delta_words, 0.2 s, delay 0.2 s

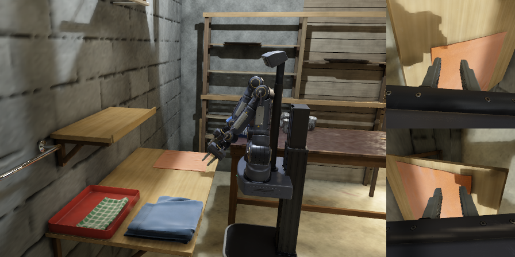R 146 701 2049, -64 77 9, 76 64 -11, 28. L 94 702 1746, -63 77 13, -75 -64 16, 31. Base. Camera 770, 1 27 96, 100 -2 0

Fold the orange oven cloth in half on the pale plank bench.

R left 7 up 3 away 1 tipright 1 L left 8 up 3 away 2 tipright 1 B500500500
